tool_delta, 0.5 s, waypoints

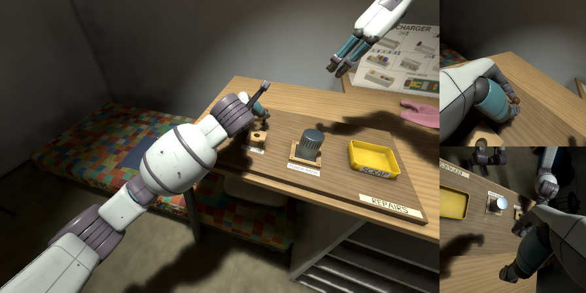R 364 167 531, 10 86 49, -76 39 -52, 90, tips 21 3 153, 30 113 154, 6 113 154. L 154 359 558, 74 57 35, 43 0 -90, 2, tips 21 -40 153, 24 -72 155, 9 -53 88. Base. Camera 435, 0 69 73, 100 0 0

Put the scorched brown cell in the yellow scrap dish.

R491479497506496500499t500500500i500500500m500500500 L500500500500500500499t503477492i504521492m500500492 B500500500
